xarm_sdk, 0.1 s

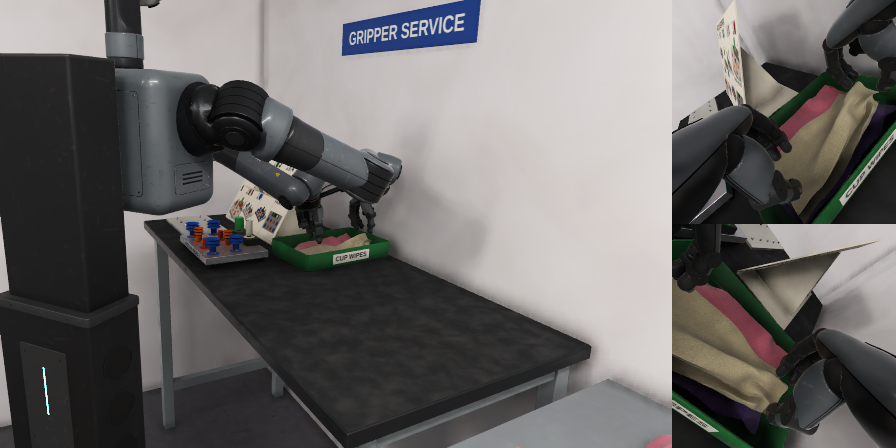R 708 -256 89, 18 -9 -98, 51 86 2, 34, tips 17 22 123, 26 72 125, 6 73 125, -13 40 67. L 556 -168 86, 17 -11 -98, -78 -63 -7, 34, tips 17 -22 123, 26 -73 124, 6 -72 125, -13 -40 66. Base. Camera -701 -720 452, 90 36 -24, 37 -93 4
right.set_servo_cartesian([708.3, -256.3, 88.6, 179.1, 11.5, 149.1])
right.set_gripper_position(305)
right.move_thumb(16.9, 21.6, 123.3)
right.move_index(25.8, 72.5, 124.9)
right.move_middle(5.6, 72.6, 124.6)
right.move_ring(-13.1, 40.4, 67.1)
left.set_servo_cartesian([556.1, -167.7, 86.2, -176.2, -11.2, -51.9])
left.set_gripper_position(305)
left.move_thumb(16.8, -21.5, 123.5)
left.move_index(25.9, -72.5, 124.3)
left.move_middle(5.6, -72.4, 124.7)
left.move_ring(-13.1, -40.2, 66.3)
base.move(0.0, 0.0, 0.0)

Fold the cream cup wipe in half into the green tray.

right.set_servo_cartesian([705.4, -256.7, 111.3, 179.1, 11.5, 147.8])
right.set_gripper_position(308)
right.move_thumb(16.8, 21.3, 123.3)
right.move_index(25.8, 72.8, 125.0)
right.move_middle(5.6, 72.5, 124.7)
right.move_ring(-13.3, 41.2, 66.4)
left.set_servo_cartesian([555.6, -164.0, 108.1, -176.2, -10.9, -52.9])
left.move_thumb(16.8, -21.7, 123.5)
left.move_index(25.8, -72.6, 124.3)
left.move_middle(5.6, -72.1, 124.0)
left.move_ring(-13.3, -41.0, 66.0)
